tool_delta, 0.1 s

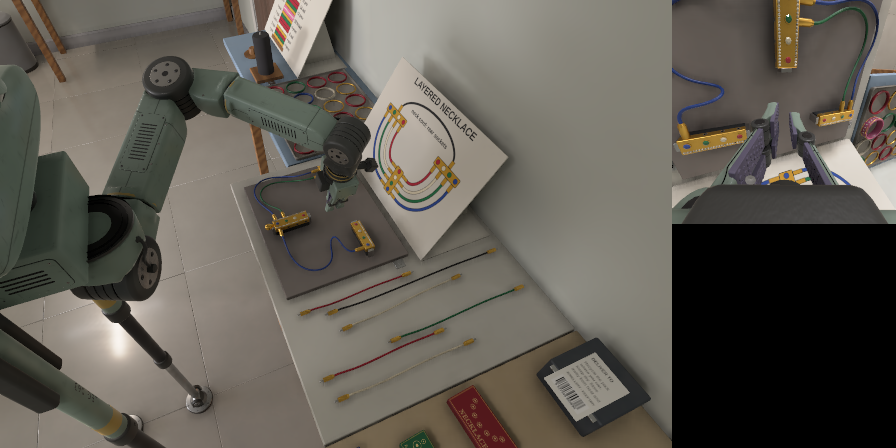R -20 706 669, -13 94 31, -36 -33 87, 13. Base. Camera 1593, -1 77 64, 100 2 0

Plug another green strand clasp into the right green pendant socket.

R501438479508500500500 B500500500
